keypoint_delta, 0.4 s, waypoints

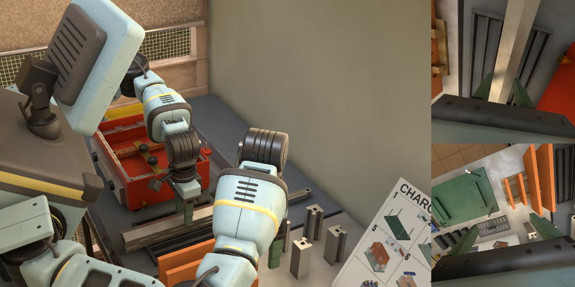R 87 701 776, 0 100 0, -37 0 93, 110. L -78 882 1077, 0 100 0, -45 0 89, 44. Base. Camera 943, 0 53 85, 100 0 0

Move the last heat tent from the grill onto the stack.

R500500500 L500503500495500511505500489 B500500500
